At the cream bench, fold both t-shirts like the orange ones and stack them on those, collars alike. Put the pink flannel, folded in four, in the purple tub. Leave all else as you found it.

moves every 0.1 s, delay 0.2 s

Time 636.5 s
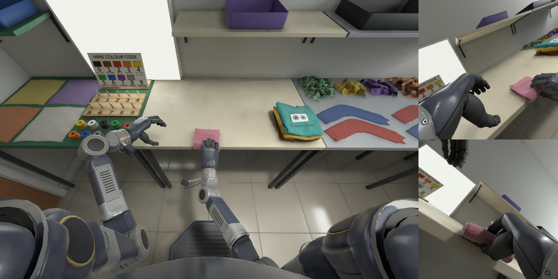C555 R496653351501547588501412547015t515531624i521561626m504562625r487561621l473563609e533627231 L448625347542586529471543414068t515494625i521412626m504412625r487412622l473411609e443630250 E500555

Rt502520493i499488496m500494498
hold
hold
Rr500499500l500499500
Rt501517494i500488496m500496498r500498500l500498500
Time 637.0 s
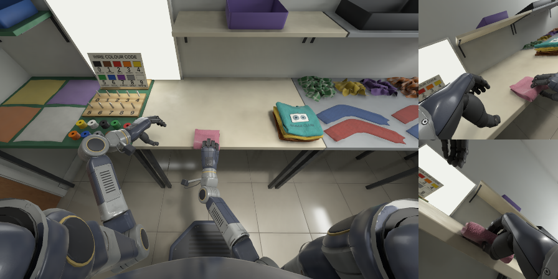C555 R496653351501547588501412547008t516536623i521559625m504560625r487556622l472558609e533627231 L448625347542586529471543414068t515494625i521412626m504412625r487412622l473411609e443630250 E500555

Rm500495498
Rt501518494
Rr500498500
hold
Rt501518493l500499500e491497497
Ri499487495m501494498e484494495
Re483493495
R500498499e484493495
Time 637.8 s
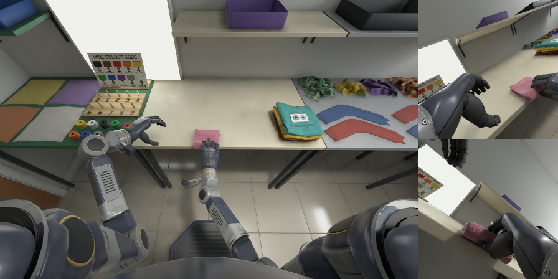C555 R496653351501547588501412547008t516536623i522559625m504559625r487554622l472556609e532626230 L448625347542586529471543414068t515494625i521412626m504412625r487412622l473411609e443630250 E500555

R501493499499498500500e489494493
R502486500497496500500
R502477500496494500500
R503471501495492500500
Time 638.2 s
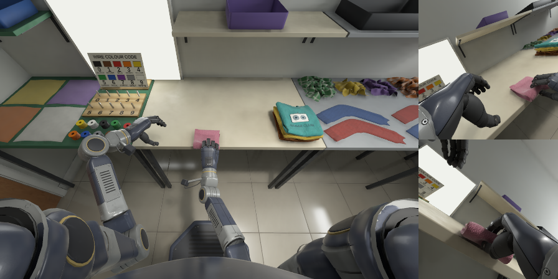C555 R497652351500547588500412547007t516536623i522559625m504559625r487554622l472555609e525624227 L448625347542586529471543414068t515494625i521412626m504412625r487412622l473411609e443630250 E500555

R504467502494491499500
R505466502493489499500
R505469502492487499500r500499499
R506473502492486498500
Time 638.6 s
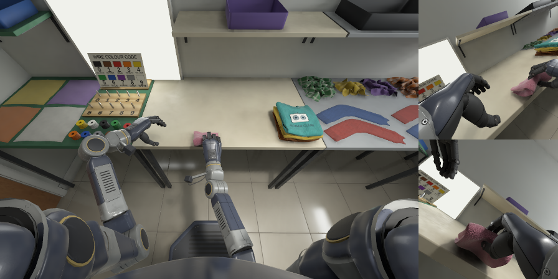C555 R497641352491554583494416554007t517536623i522559625m504559625r487554622l472555609e528623223 L448625347542586529471543414068t515494625i521412626m504412625r487412622l473411609e443630250 E500555

R507476502492486498500
R507478502491486497500t500519493
R508480502492486497500i498487496
R509481502492488497500
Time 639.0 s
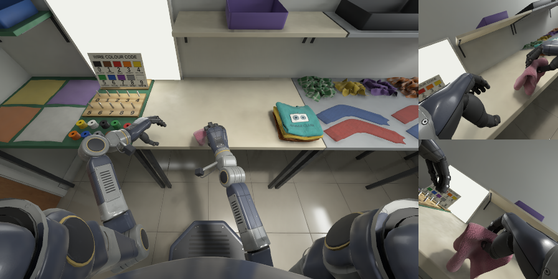C555 R499629353476564573480423561007t517536624i522558625m504558625r487553621l472555609e539627226 L448625347542586529471543414068t515494625i521412626m504412625r487412622l473411609e443630250 E500555

R509481503492491496500l500499500
R511481504493494496500i499486495m500495498r500499500
R515481507493498496500
R519480512492501496500
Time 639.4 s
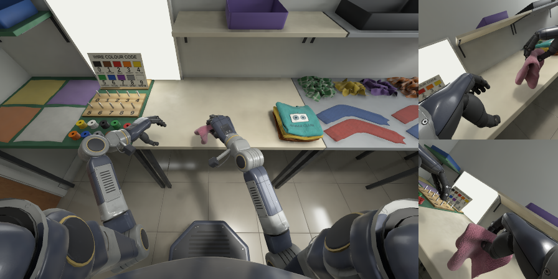C555 R502621354468574559465433565007t517535624i521558626m504558624r487553621l472555609e555631241 L448625347542586529471543414068t515494625i521412626m504412625r487412622l473411609e443630250 E500555

R524478518492502496500t501521492
R528478522493503496500
R530478524494504497500m500495498
R530478523496505498500e524478534
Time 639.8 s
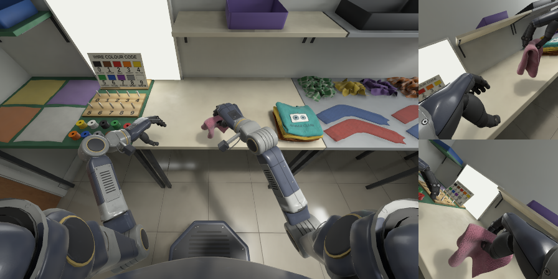C555 R510613359473582550461443572007t517535624i520558626m504558624r487552621l472554609e572626260 L448625347542586529471543414068t515494625i521412626m504412625r487412622l473411609e443630250 E500555

R529477520498505499500
R529477517499506499500t501521492r501499500l500499500
R527476515500507499500
R525476514500508500500
